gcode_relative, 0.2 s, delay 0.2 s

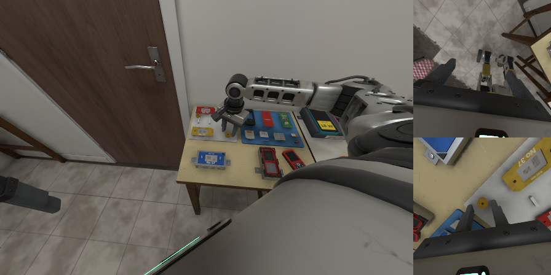R 399 -317 42, 0 0 -100, 92 39 0, 38. L 273 205 252, 0 0 -100, 0 -100 0, 110. Base. Head -30 51. Camera 106 -38 484, 55 -31 -78, -50 -87 0

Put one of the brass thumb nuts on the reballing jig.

T1 G91 G1 X0.6 Y0.7 Z-11.7
